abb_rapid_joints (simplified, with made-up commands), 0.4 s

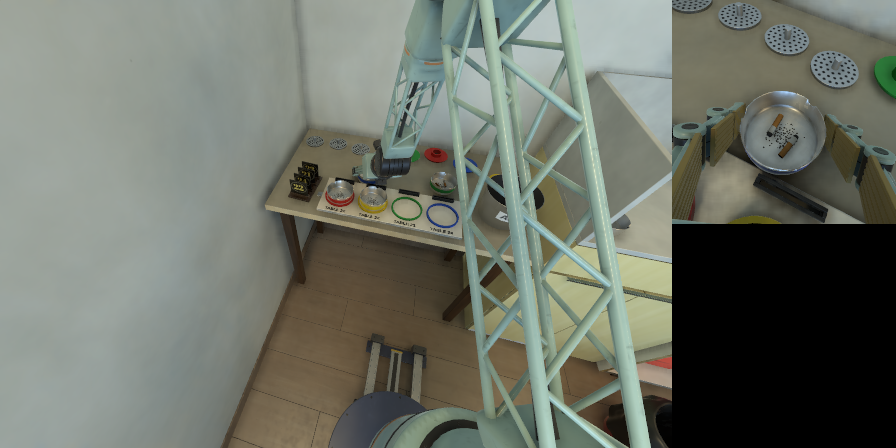R joints -20 52 115 0 -32 0, 904 313 38, 66 24 -71, 34 -94 0, 99. Torso joints 155. Base. Camera 53 230 758, 60 16 -79, 26 -97 0
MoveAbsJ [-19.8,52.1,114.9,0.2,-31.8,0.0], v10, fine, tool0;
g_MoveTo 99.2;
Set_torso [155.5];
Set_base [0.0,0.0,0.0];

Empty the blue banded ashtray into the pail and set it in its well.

MoveAbsJ [-17.5,47.1,117.0,-0.1,-29.0,4.8], v200, fine, tool0;
g_MoveTo 87.9;
Set_base [-0.1,0.0,0.0];
